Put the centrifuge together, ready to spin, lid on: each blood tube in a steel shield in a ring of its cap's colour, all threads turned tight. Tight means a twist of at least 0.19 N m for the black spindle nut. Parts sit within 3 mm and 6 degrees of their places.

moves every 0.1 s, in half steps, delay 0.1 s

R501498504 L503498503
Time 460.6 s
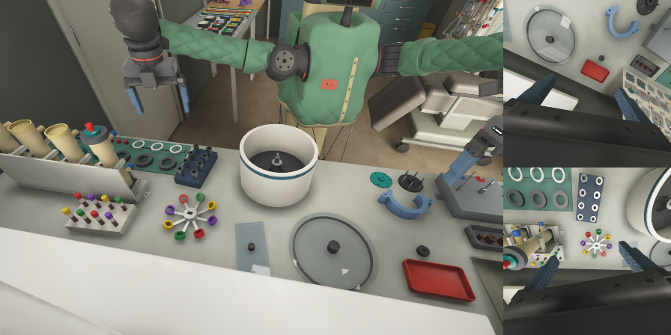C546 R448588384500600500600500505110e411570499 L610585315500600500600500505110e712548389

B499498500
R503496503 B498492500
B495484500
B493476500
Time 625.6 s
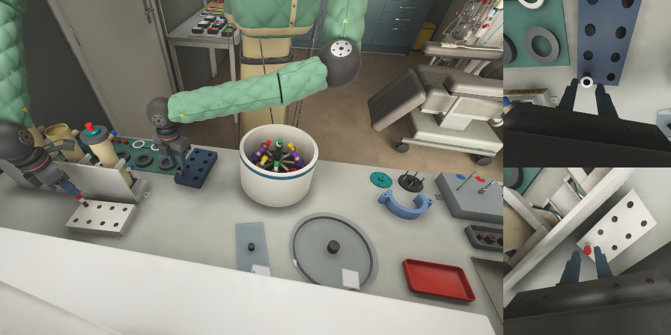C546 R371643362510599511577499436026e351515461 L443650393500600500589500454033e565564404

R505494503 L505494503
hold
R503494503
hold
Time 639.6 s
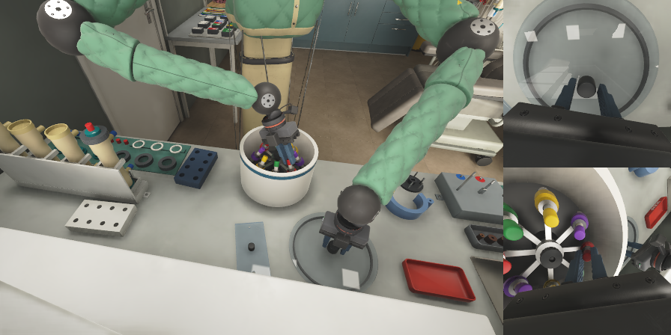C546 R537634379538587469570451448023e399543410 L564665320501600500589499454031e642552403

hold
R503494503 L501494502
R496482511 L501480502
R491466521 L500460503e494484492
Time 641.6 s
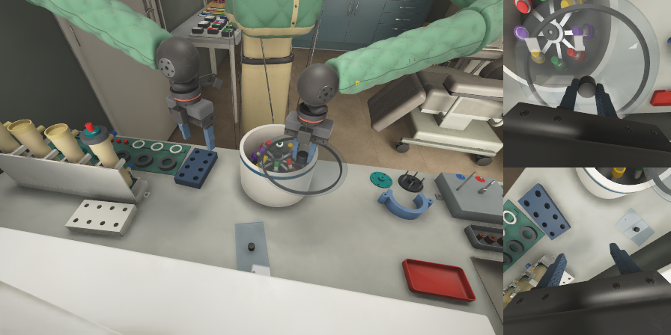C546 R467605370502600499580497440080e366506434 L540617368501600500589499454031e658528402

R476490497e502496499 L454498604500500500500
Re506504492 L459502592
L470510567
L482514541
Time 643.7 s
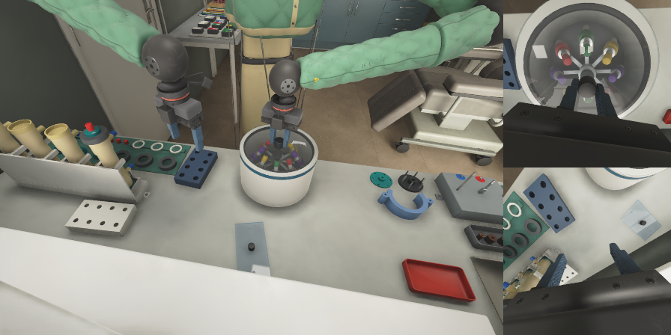C546 R463604369501600500580499440080e364504437 L529624391501600501589500454039e650537401

hold
R501496502 L501494504
L501480504
L503462503
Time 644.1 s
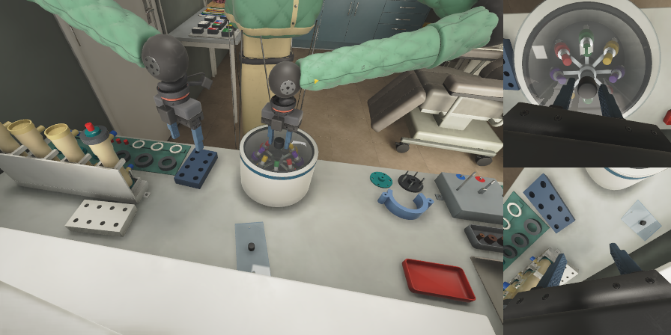C546 R463604369501600500580499440080e364504437 L529625390501600501589500454044e649537401

L504436505
L506414510500500500536e509454492
L514404522e513446494
L520408533
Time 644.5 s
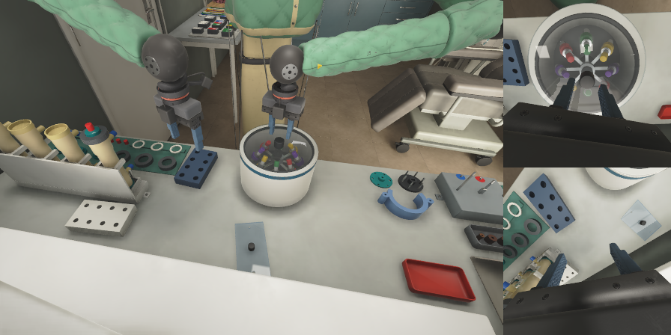C546 R462604369501600500580499440080e364504437 L529613391501600501589500454044e651531400

L519426531
L512450524
L506474510500500500500
hold
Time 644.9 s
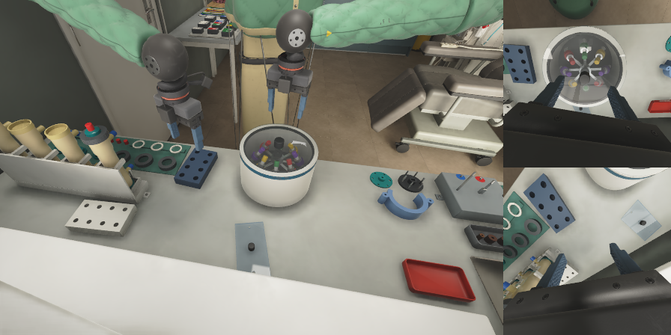C546 R463603370501600500580499440080e364504437 L532598397501600501589500454080e656523400

L501498502
hold
hold
hold
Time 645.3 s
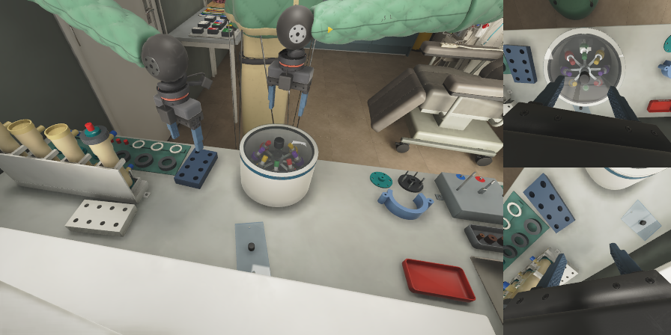C546 R462604369501600500580499440080e364504437 L532597397501600501589500454080e656522400

hold
hold
hold
hold
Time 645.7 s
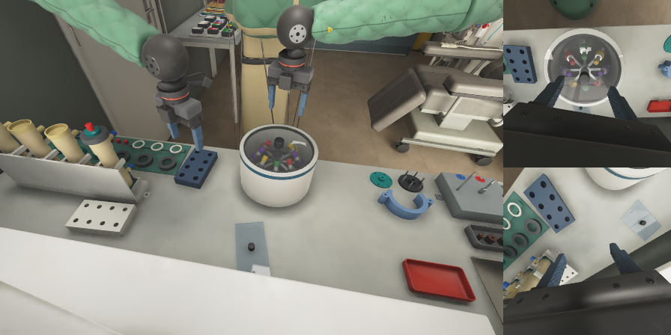C546 R463604369501600500580499440080e364504437 L532597397501600501589500454080e656522400

hold
hold
hold
hold
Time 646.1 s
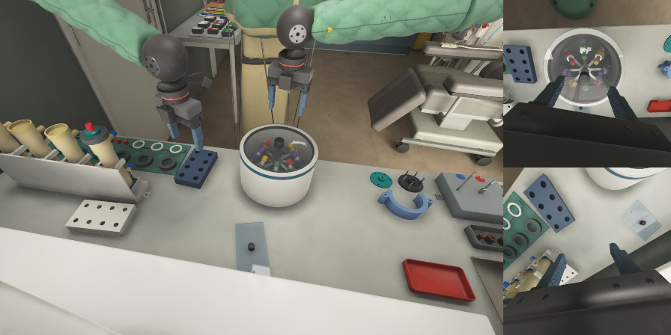C546 R462604369501600500580499440080e364504437 L532597397501600501589500454080e656522400

done
